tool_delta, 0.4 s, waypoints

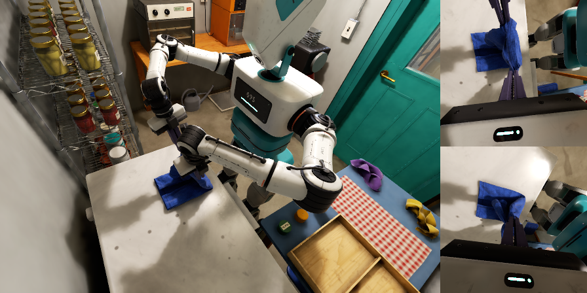R -101 610 544, 30 95 -9, 72 -16 68, 3. L -19 614 422, 7 96 27, 83 -20 52, 4. Base. Camera 1646, 6 73 68, 100 -9 0

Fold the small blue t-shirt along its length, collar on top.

R478526508507497474497 L492530504505502501502 B500500500
